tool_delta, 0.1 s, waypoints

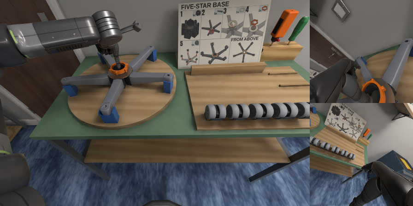R 426 175 11, 0 100 0, 37 0 93, 96, tips 15 -12 123, 21 106 124, 4 106 125, -13 107 122, -28 104 102. L -203 297 547, -12 97 21, 46 24 -85, 61, tips 15 5 124, 15 -98 126, 6 -44 74, -10 -40 66, -22 -39 60. Base. Head 22 39. Camera 429, -5 75 66, 100 7 0

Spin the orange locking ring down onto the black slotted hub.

R499500500501500500500 L500491502509500500499t499500500i500501500m500500499r500500499l500500500 B500500500 E497499
